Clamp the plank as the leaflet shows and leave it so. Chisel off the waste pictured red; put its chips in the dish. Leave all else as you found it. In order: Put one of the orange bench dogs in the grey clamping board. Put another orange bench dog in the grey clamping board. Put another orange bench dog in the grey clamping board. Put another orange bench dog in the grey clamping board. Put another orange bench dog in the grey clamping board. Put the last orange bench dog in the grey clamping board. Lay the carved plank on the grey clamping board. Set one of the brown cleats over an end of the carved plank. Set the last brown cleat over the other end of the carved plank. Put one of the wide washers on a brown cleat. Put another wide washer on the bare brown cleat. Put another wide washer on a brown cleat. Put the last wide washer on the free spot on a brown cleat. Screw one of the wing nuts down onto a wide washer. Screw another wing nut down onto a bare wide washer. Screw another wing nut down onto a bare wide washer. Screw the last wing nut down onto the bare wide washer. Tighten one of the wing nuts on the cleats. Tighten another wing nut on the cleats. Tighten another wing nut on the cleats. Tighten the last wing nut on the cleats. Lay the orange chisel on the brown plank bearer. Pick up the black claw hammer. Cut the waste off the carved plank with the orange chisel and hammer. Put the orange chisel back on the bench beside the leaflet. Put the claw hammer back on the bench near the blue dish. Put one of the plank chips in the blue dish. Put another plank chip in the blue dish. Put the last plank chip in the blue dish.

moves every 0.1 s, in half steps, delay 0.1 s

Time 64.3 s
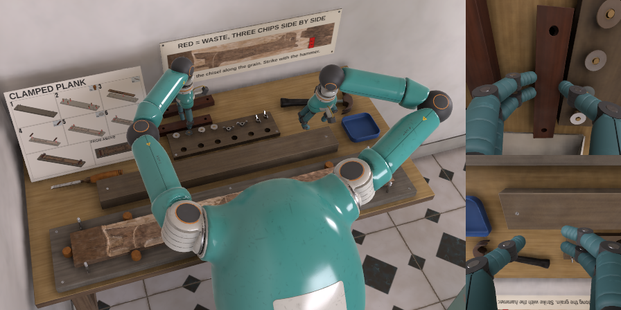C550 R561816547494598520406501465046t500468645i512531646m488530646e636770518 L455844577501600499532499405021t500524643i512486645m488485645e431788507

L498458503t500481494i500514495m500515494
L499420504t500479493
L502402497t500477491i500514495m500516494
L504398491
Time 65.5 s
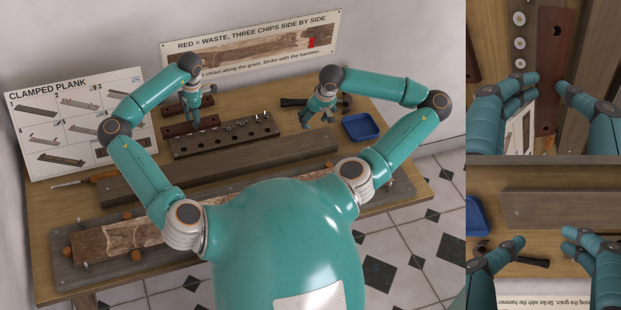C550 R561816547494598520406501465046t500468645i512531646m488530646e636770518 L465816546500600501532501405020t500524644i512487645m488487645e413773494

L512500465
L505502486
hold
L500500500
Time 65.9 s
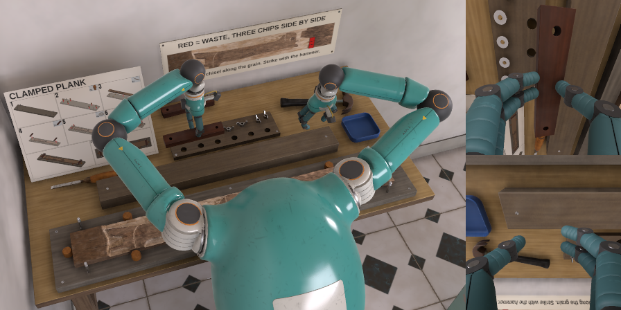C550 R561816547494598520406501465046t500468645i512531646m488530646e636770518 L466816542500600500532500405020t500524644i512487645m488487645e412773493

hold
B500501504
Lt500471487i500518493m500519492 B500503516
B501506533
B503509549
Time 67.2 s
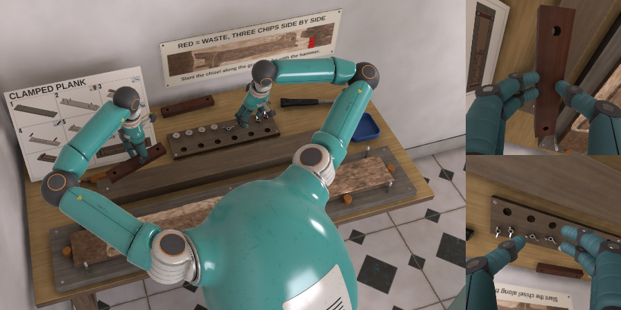C550 R507816549488598517424501435046t500468645i512531646m488530646e588770549 L421816512500600500563500422020t500524644i512487645m488487645e387773446

hold
hold
hold
R496500502 L499500497
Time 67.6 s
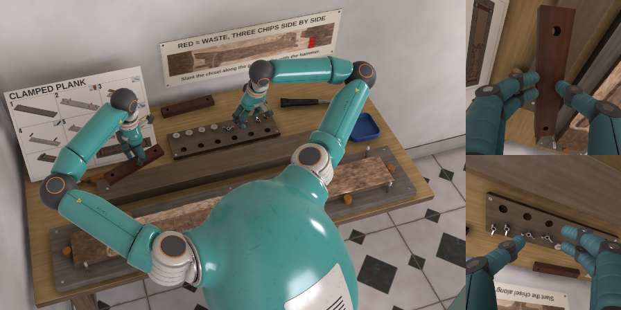C550 R508816549487598517424501435046t500468645i512531646m488530646e589770548 L421816512500600500563500423020t500524644i512487645m488487645e387773447

R484500513500504500500 L495500487
R468500529500508500500 L488500475t500471486
R448500544500512500500 L480500462
R433500556500516500500 L477498453
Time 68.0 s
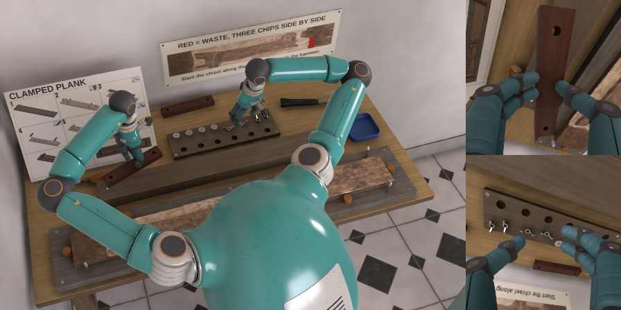C550 R503816554488598517422501438046t500468645i512531646m488530646e581771553 L419816508500600500563500423020t500524644i512487645m488487645e384773442

R427500562500518500500 L472498445
R426500563500518500500 L469500438
R427500564503518499500e416506520 L469500435
R425500565503518499500e415502515 L469500435
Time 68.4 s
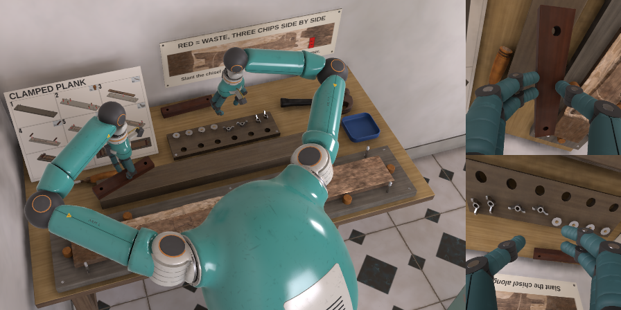C550 R487816567490598517414501449046t500468645i512531646m488530646e563775559 L413816496500600500563500423020t500524644i512487645m488487645e380774428

R426500563502518501500e418504510 L469500438
R427504564502518501500 L469498438
R431516562502516501500 L469498438
R435532557502514501500 L469498438
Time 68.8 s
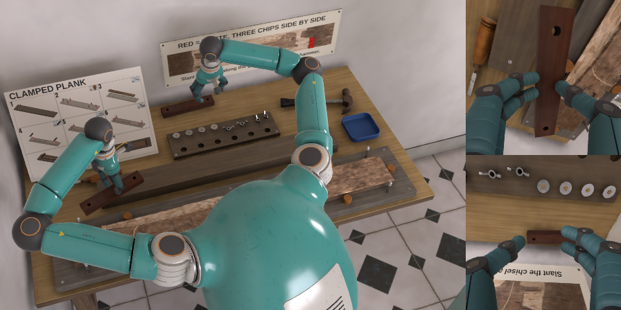C550 R471817581493598519408501461046t500468645i512531646m488530646e545776560 L406816482500600500563500423020t500524644i512487645m488487645e378773412

R447554546 L474500446
R462568535 L478500454
R477560523 L483500464
R485542514 L488498475
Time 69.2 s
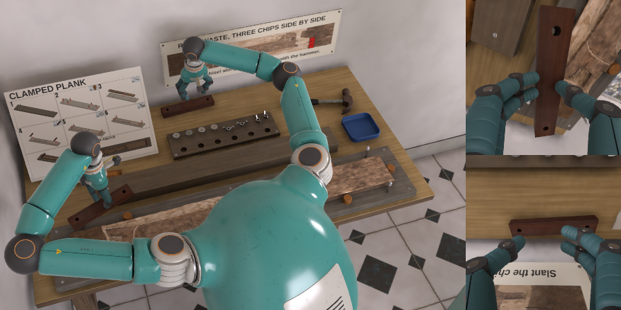C550 R460829590494598519406501465046t500468645i512531646m488530646e535783560 L401817471500600500563500423020t500524644i512487645m488487645e379772399

R493522507 L495498487
hold
hold
hold
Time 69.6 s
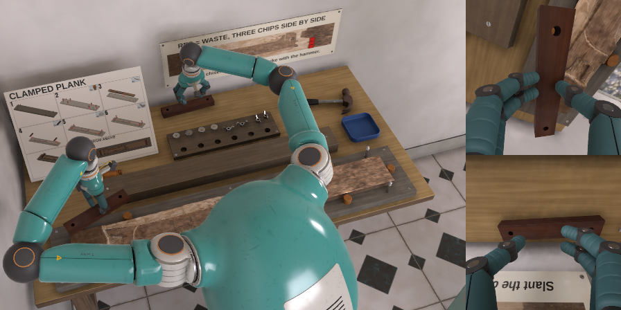C550 R459833592494598520406501465046t500468645i512531646m488530646e534784560 L400816468500600500563500423020t500524644i512487645m488487645e379772398

hold
R501510523 Lt500470485i500517493m500518493
R504522544
R506532548500498500500
R505534542e494508498
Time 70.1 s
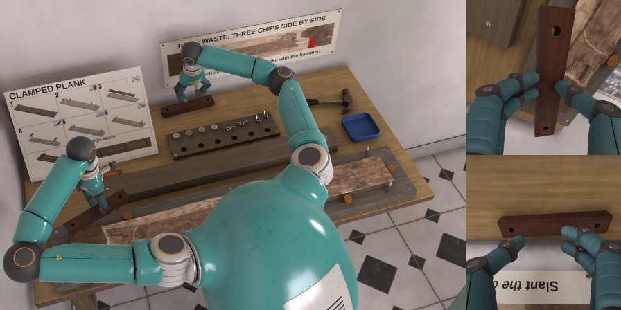C550 R459836597494598519406501465046t500468645i512531646m488530646e532786560 L400816468500600500563500423020t500524644i512487645m488486646e379772398

R504534527501498498500
R500528510
R501520503
L500500500
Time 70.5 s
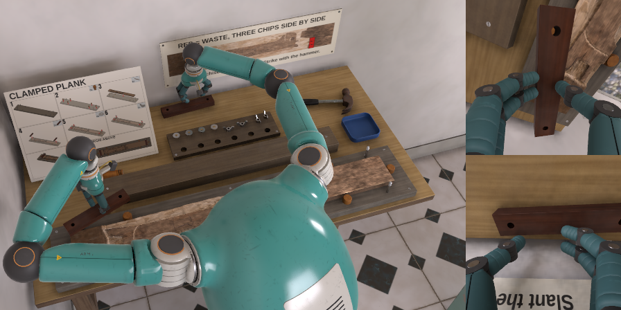C550 R460843602494598520407502464046t500468645i512531646m488530646e531788560 L400816468500600500563500423020t500524644i512486645m488486646e379772398

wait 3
R500502500i500500501
hold
R499504502
R500504500
R502504497
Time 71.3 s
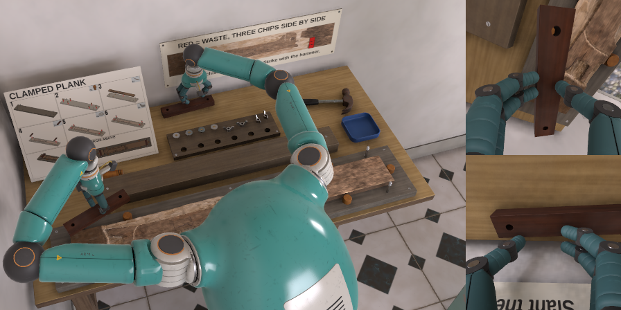C550 R460843602494598520407501464045t500468645i512530646m488530646e531788560 L400816468500600500563500423020t500524644i512486645m488486646e379772398

R503504492
R505506486i500501500
R506506480
R506506477i500502501
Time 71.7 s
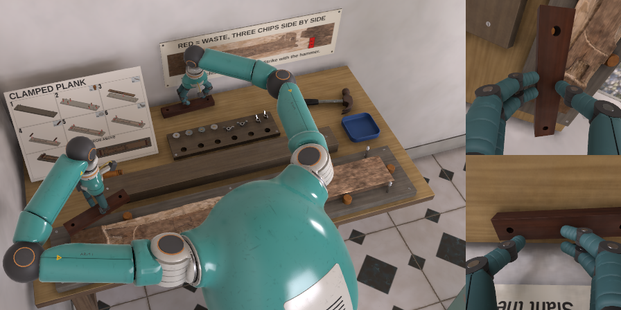C550 R461843600493598520407501464045t500468645i512530646m488530646e534788560 L400816468500600500563500423020t500524644i512486645m488486646e379772398

R507508476
R507508478i500503501
R506508485
R504510491i500504501
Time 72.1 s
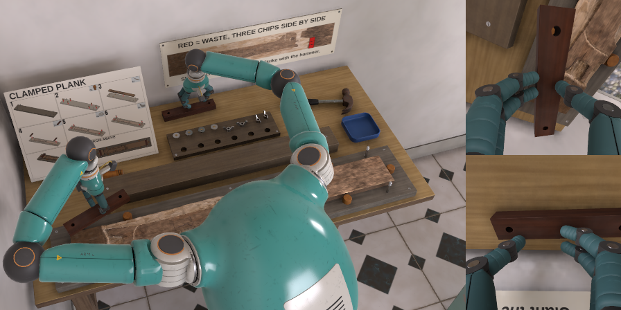C550 R462843596493598520407501464045t500468645i512530646m488530646e537788561 L400816468500600500563500423020t500524644i512486645m488486646e379772398

hold
hold
R501498496498490499500
R499488494497480498500i500504502
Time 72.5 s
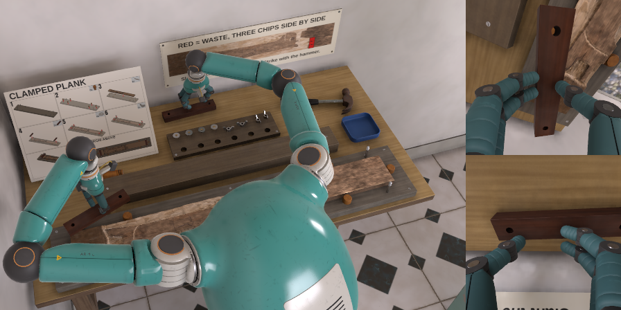C550 R462843595493598519408501462046t500468645i512531647m488530646e537788561 L400816468500600500563500423020t500524644i512486645m488486646e379772398

R496484495495460497500
R495482497492440494500i500499499
R496486495491430492500
R495488494493426493500i500498499
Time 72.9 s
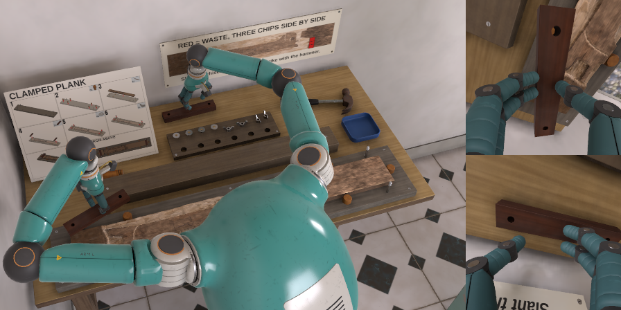C550 R461840594490599511429501429046t500468645i512532647m488530646e536787561 L400816468500600500563500423020t500524644i512486645m488486646e379772398

R492488494493424493500i500499500
R492486494494424491500
R493486493495424489500e470486491
R493486493498426489500
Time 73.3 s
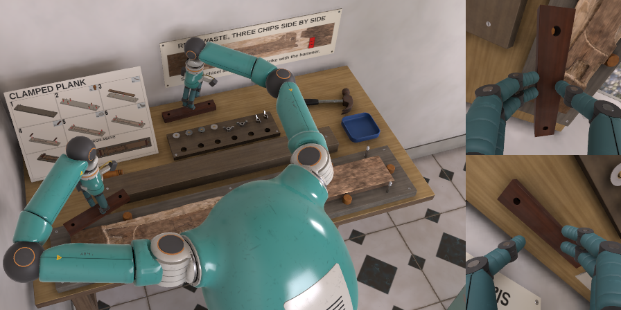C550 R460837593493600501479500402046t500468645i512531647m488530646e531786559 L400816468500600500563500423020t500524644i512486645m488486646e379772398

R493488493500426490500
R493490493500430490500
R496490495500444493500
R495494497501462496500
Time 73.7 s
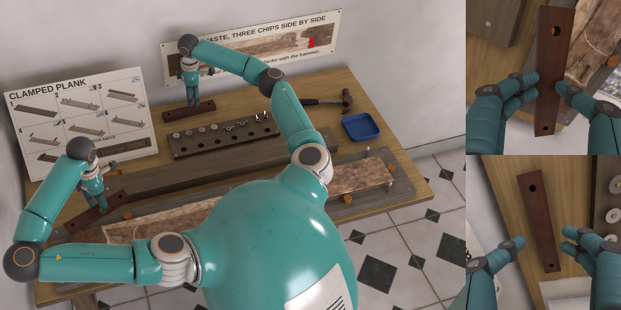C550 R458834591499600499528500404046t500468645i512531647m488530646e525784558 L400816468500600500563500423020t500524644i512486645m488486646e379772398

R498496499501480496500
hold
hold
Lt500470484i500517494
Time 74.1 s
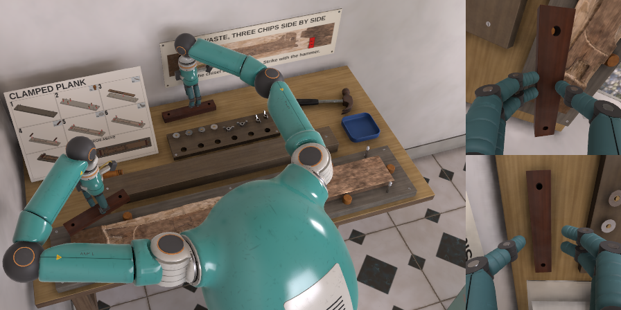C550 R458834591501600500537499407046t500468645i512531647m488530646e523784557 L400816468500600500563500423020t500524644i512486645m488486646e379772398

hold
hold
R499522502
R499542504
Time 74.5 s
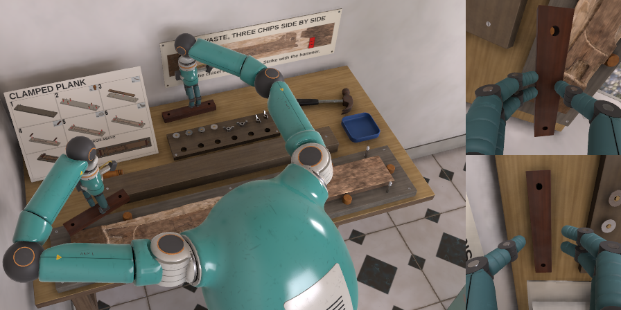C550 R458835591501600500536499407046t500468645i512531647m488530646e523785557 L400816468500600500563500423021t500523644i512485646m488485646e379772398

R499550504
R499544504
R499540502 Lt500471485i500519492m500521491
R500534500e504510501
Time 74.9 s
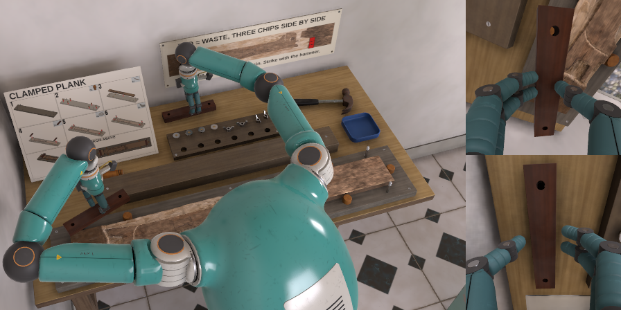C550 R458845592501600500536499407046t500468645i512531647m488530646e523790557 L400816468500600500563500423021t500523644i512485646m488485646e379772398

R500522500
hold
hold
Rt500504500i500496500m500497500
Ri500495500m500496500
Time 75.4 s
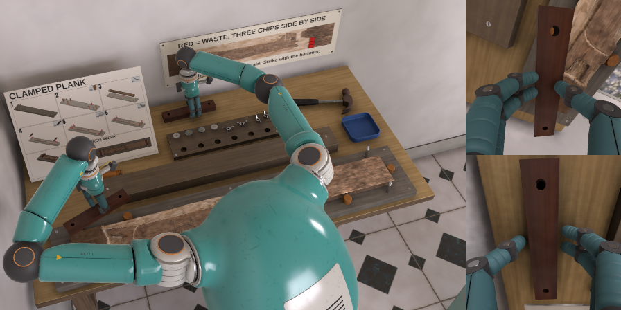C550 R458848592501600500536499407045t500469645i512531647m488530646e523790557 L400816468500600500563500423021t500523644i512485646m488485646e379772398

Rt500505500i500495500
Rt500505500i500495500m500496500
Rt500504500i500495500m500496500
Rt500504500i500495500m500496500
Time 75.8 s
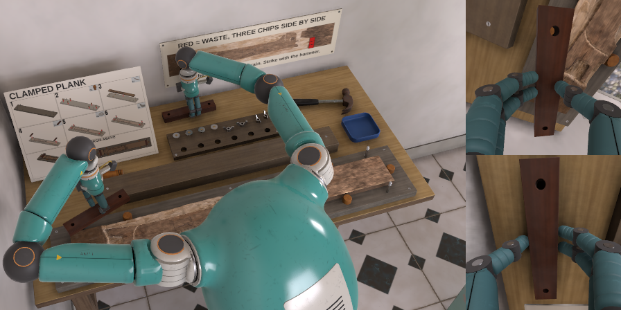C550 R458848592501600500536499407034t500474645i512525647m488525646e523790557 L400816468500600500563500423021t500523644i512485646m488485646e379772398

Rt500499500i500500499m500496501
Rt500511497i500492498m500493499
Rt500522491i500483494m500485495
Rt500531485i500476491m500478491
R500496500t500530486
R500474500i500475491m500477491
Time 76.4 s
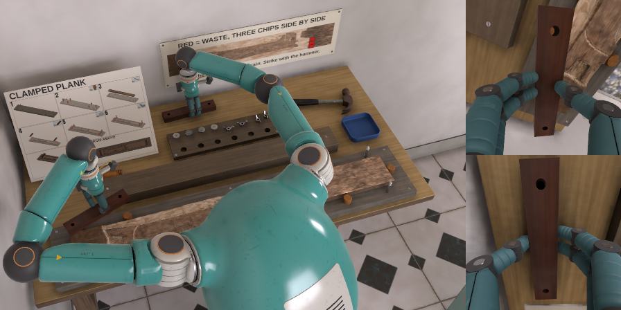C550 R458848592501600500536499407030t500477644i512524646m488523646e523790557 L400816468500600500563500423021t500523644i512485646m488485646e379772398

R498444499
R500416500
R501398498
R502396489
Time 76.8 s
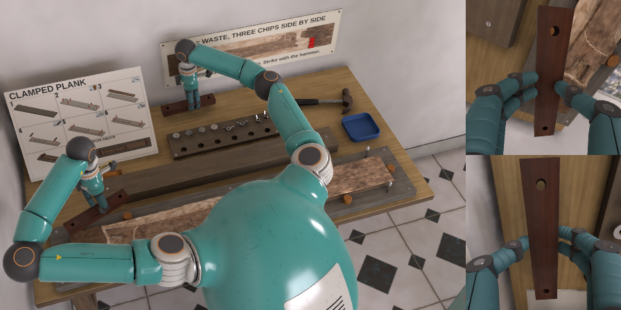C550 R458835592501600500536499407030t500477644i512523646m488523646e522783557 L400816468500600500563500423021t500523644i512485646m488485646e379772398

R505406479
R509438470e521466502
R510472463
R510492475
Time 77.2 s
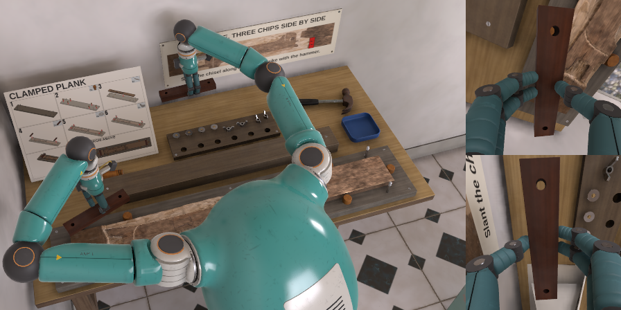C550 R459818587501600500536500407030t500477644i512523646m488523646e526776557 L400816468500600500563500423021t500523644i512485646m488485646e379771397

hold
R500500500499502502500
hold
R500500500500500500500
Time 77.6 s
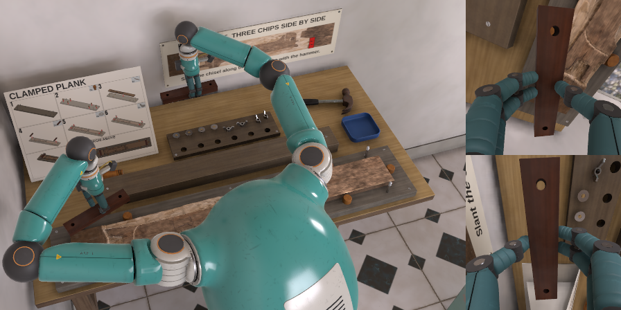C550 R460817585501600500536500407030t500477644i512523646m488523646e527776557 L400816468500600500563500423021t500523644i512485646m488485646e379771397

B499500499
B495501490
R501498498 B488502475
B481504458
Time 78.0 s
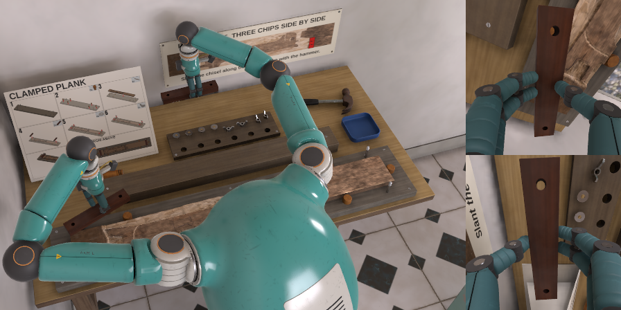C550 R463818585501600500534499406030t500477644i512523646m488523646e532776555 L401817470500600500562500421021t500523644i512485646m488485646e379771400

B474506445
B470508437
B469508435
R498498499 B470507437
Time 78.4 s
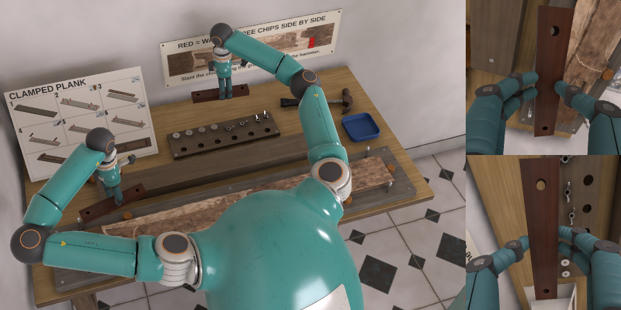C550 R496817581501600500518500402030t500477644i512523646m488523646e560776539 L415816478500600500548500412021t500523644i512485646m488485646e381771414

B474506445
B481505459
B489503476
hold
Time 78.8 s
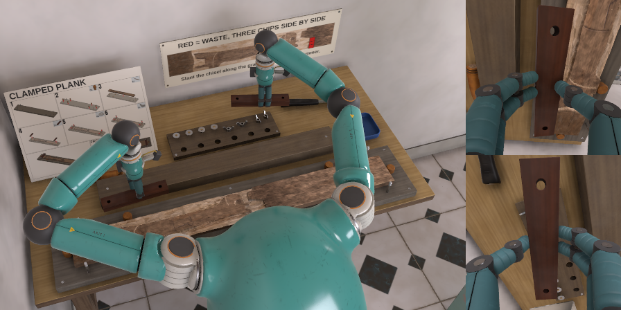C550 R523817572501600500503500400030t500477644i512523646m488523646e578776524 L428816482500600500534500406021t500523644i512485646m488485646e385771423

hold
hold
Rt500528488i500476491m500476490
hold
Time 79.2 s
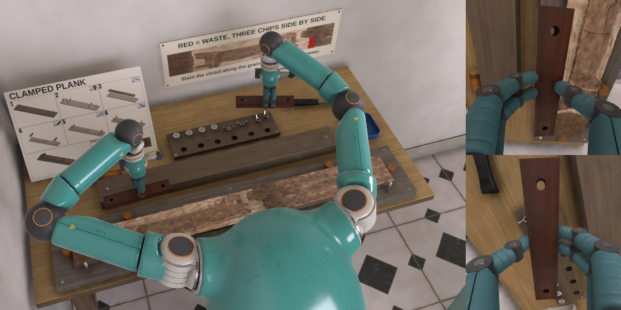C550 R524818572501600499502499400030t500477644i512523646m488523646e577776524 L428816483500600500534500406021t500523644i512485646m488485646e385771423

hold
hold
R509500494500504500500 L498500496500482500500
R517498485500508500500 L494500491500462500500
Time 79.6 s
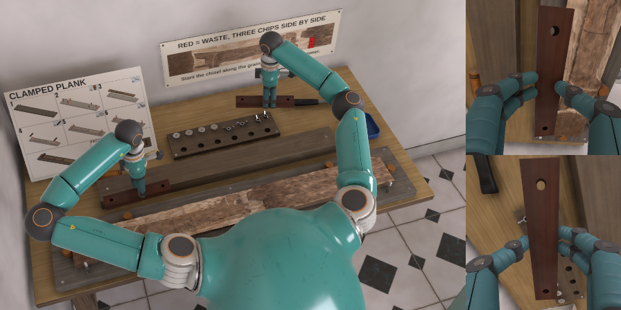C550 R524817572501600500502499400030t500477644i512523646m488523646e579776524 L428816483500600500535500406021t500523644i512485646m488485646e384771423

R526498479500514500500 L489498488500444500500
R531500475500516500500 L487498487500432500500
R537500470500520500500 L487498484502426501500
R541498468499522502500 L485500483501424503500
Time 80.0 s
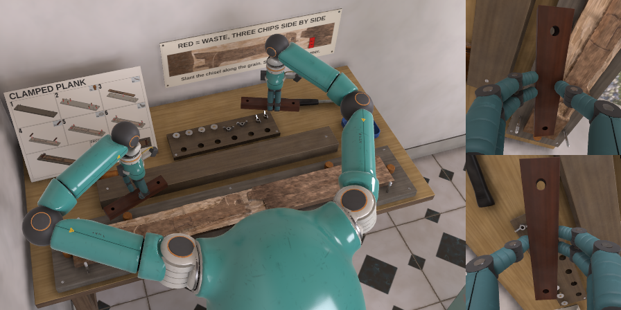C550 R530817567501600500492500400030t500477644i512523646m488523646e588777523 L426816480500600500572500430021t500523644i512485646m488485646e384770418

R544498464499522502500 L485500483500422500500
R546500464500524500500 L487500484500422500500
R546498464500524500500 L487498484500422500500
R545500465500524500500 L487498484500422500500
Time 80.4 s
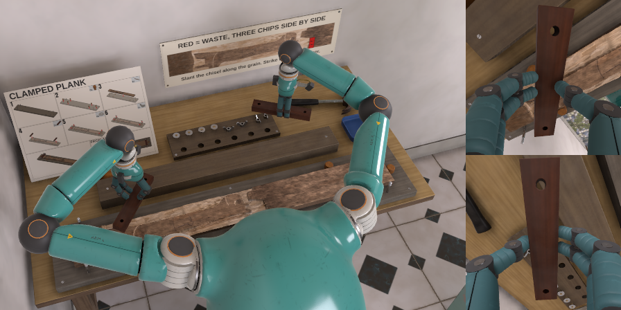C550 R540817560501600500474500403030t500477644i512523646m488523646e601777519 L423816477500600500598500481021t500523644i512485646m488485646e384770413

R544498464500524500500e553492475 L487500484499422502500
R545498463497524501500e552490473 L485500483499422502500
R546498464497524501500e552488470 L485498483502424501500t500471486i500520491
R546500464500524500500e550490469 L487498484502422501500
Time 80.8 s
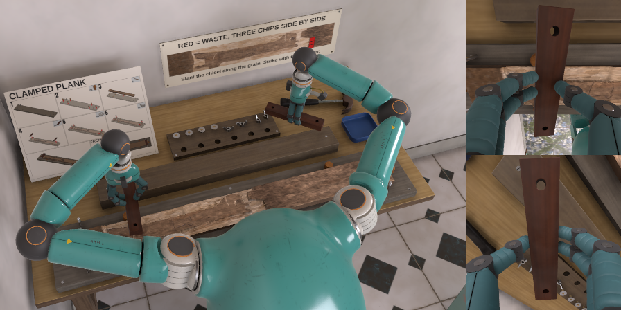C550 R549817552500600499457500410030t500477644i512523646m488523646e613775513 L419816473500600500592500539021t500523644i512485646m488485646e384769407

R546498464500522500500 L487500484500422500500
R545500465500522500500 L486500485500422500500
R545498465500524500500 L484498484500422500500
R545498463500524500500 L485498483500422500500
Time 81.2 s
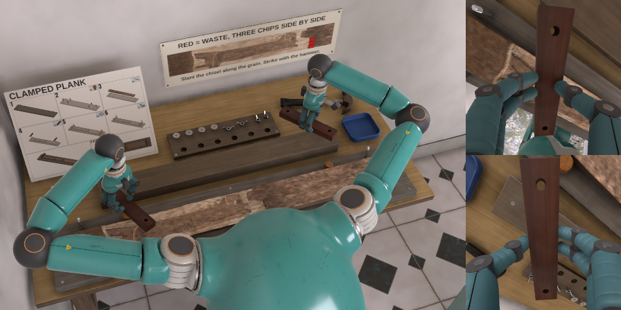C550 R559817544500600500442500419030t500477644i512523646m488523646e624773505 L416816470500600500556500583021t500523644i512485646m488485646e384767402

R545498463499524502500 L487500484499424502500
R546498464499524502500 L487500484499422502500
R546498464498524499500 L487500484502422501500
R546500464498524499500 L487498484502422501500
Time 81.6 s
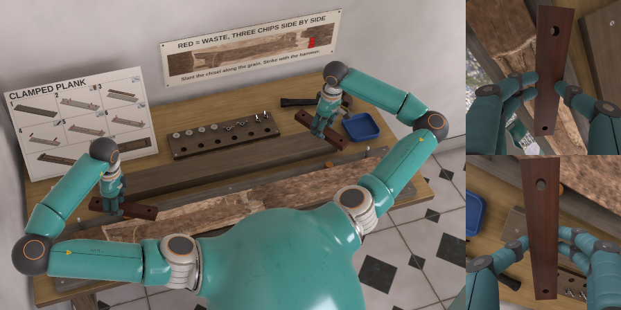C550 R569817536500600500428500431030t500477644i512523646m488523646e633771495 L413816466500600499501501600021t500523644i512485646m488485646e385766397

R546498464500524500500 L486498485500422500500
R546498464500522500500 L484500484500422500500e503502478
R545500463500522500500 L485500483500422500500
R544500464500524500500 L487498484502424501500
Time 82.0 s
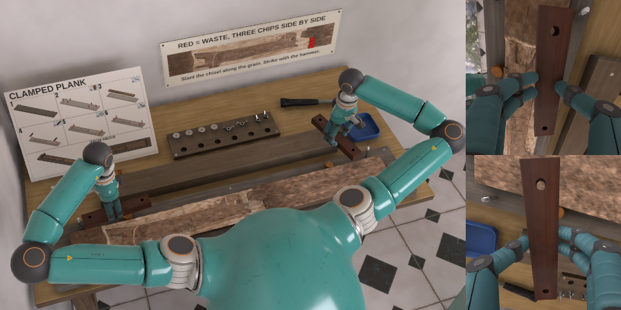C550 R579817528500600500417500444030t500477644i512523646m488523646e641767483 L410816463500600500445500584021t500523644i512485646m488485646e386766392

R546498464500524500500 L487500484499422502500
R546500464500524500500 L487500484499424502500
R546506464500526500500 L487500484502422501500
R544512464500524500500e517490436 L487500484502422501500
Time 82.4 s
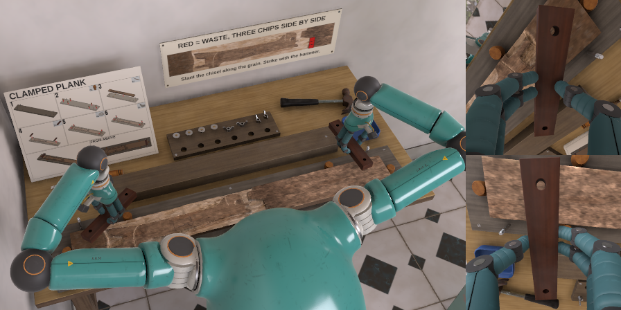C550 R589817520500600500408500461030t500477644i512523646m488523646e646763469 L407816459500600500408500540021t500523644i512485646m488485646e388765387

R541518468500516500500e513494441 L487502484500422500500
R536522471 L486506485500426500500
R530524477500502500500m500475489 L480514477500438500500
R524522482 L474522468500456500500
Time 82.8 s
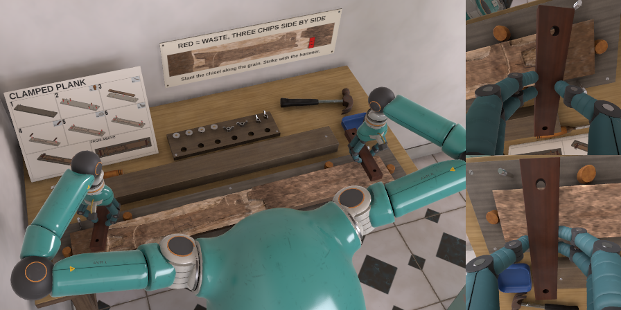C550 R598821514500600500405500470030t500477644i512523646m488523646e648762457 L404818456500600500401500485021t500523644i512485646m488485646e390764381

R516518487 L472530466500476500500
R511514491 L476530474
R505508496 L486518485e507502483
L496506495
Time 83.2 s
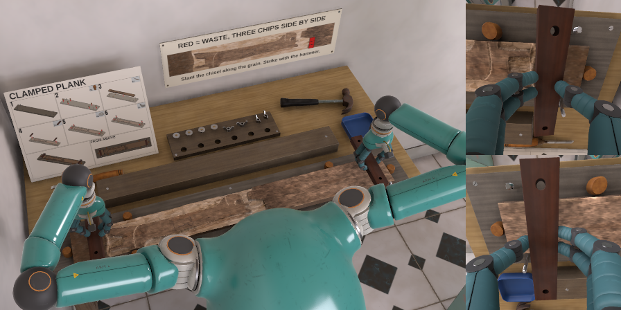C550 R601825511500600500405500470030t500476645i512523646m488523646e648761453 L399824449500600500405500470021t500523644i512485646m488485646e393763375

hold
hold
hold
L500504500
L500508500
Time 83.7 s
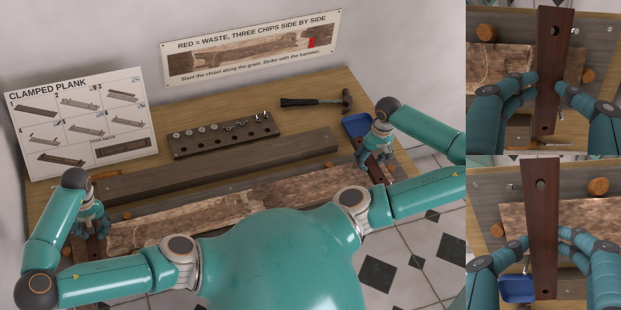C550 R601825511500600500405500470030t500476645i512523646m488523646e648761453 L398824449500600500405500470021t500523644i512485646m488485646e393763375

L500510500
L500510500
L500510500
L500512500
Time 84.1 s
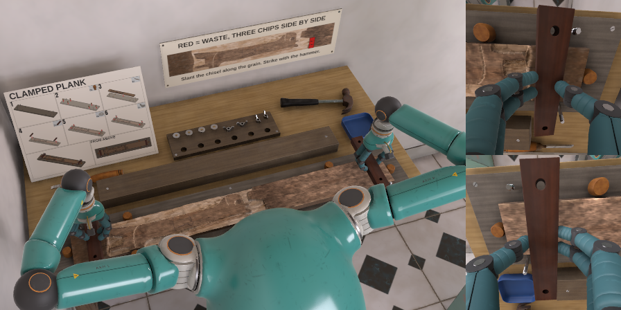C550 R601825511500600500405500470030t500476645i512523646m488523646e648761453 L398826449500600500405500470021t500523644i512485646m488485646e393763375

L500512500
L500510500
L500508500
L500510500
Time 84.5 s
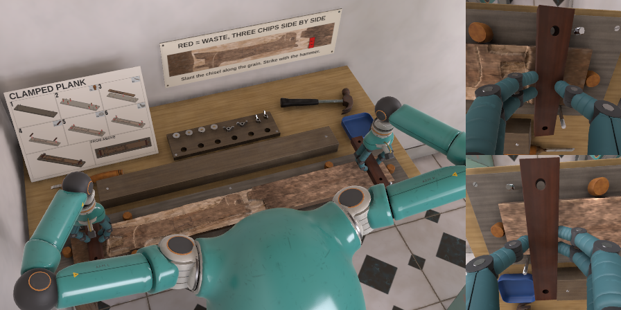C550 R601825511500600500405500470030t500476645i512523646m488523646e648761453 L398829449500600500405500470021t500523644i512485646m488485646e393763375

L500510500
L501510498
L501510498
L500510500
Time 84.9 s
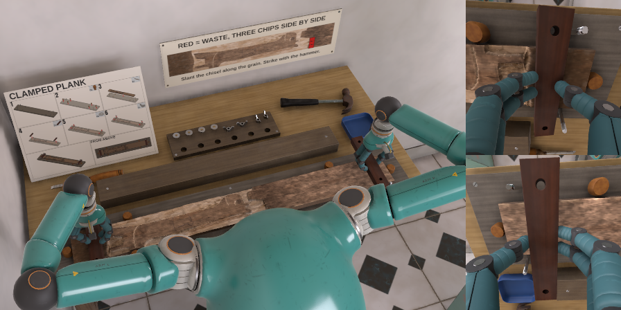C550 R601825511500600500405500470030t500476645i512523646m488523646e648761453 L398831449500600500405500470021t500523644i512485646m488485646e393762375

L500498500
hold
hold
L500500500
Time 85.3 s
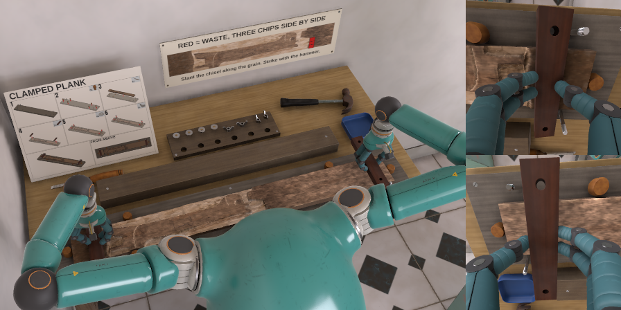C550 R601825511500600500405500470030t500476645i512523646m488523646e648761453 L398831449500600500405500470021t500523644i512485646m488485646e393762375

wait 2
Lt500475489i500517493m500518493
Lt500489496i500507497m500508497
L497500501t500501500i500499500m500499500
L496498499t500502500i500498500m500498500
L494498498t500503500i500497500m500497500
L492498497t500504500i500496500m500496500
